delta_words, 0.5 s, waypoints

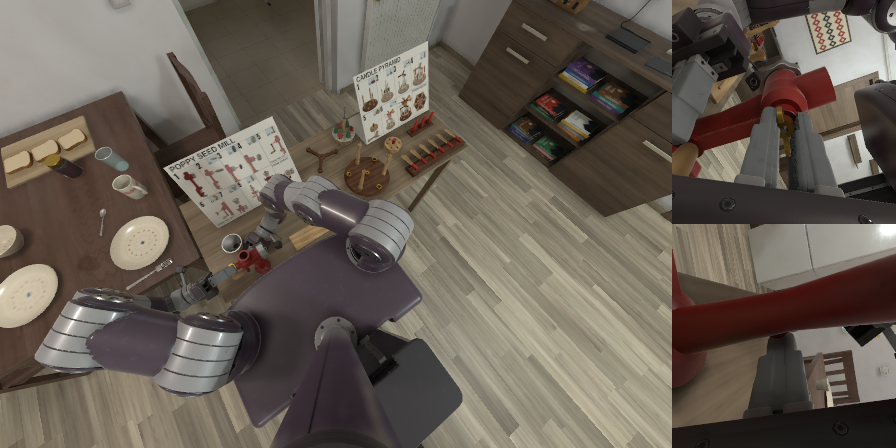R -348 853 168, -52 20 -83, -19 -98 -12, 0. L -349 762 132, 83 -1 56, 28 -85 -44, 14. Base. Camera 911, 0 93 36, 100 0 0

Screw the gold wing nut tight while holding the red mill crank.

R right 0 tipaway 0 L down 1 tipnear 1 open 47 B501500500
